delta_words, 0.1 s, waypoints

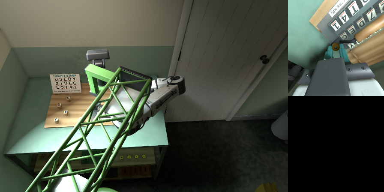R -88 1182 830, 0 100 0, -90 0 43, 24. Base. Camera 1266, 4 79 61, 100 -6 0

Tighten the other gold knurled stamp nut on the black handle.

R right 4 near 4 cw 40 close 8 B500500500
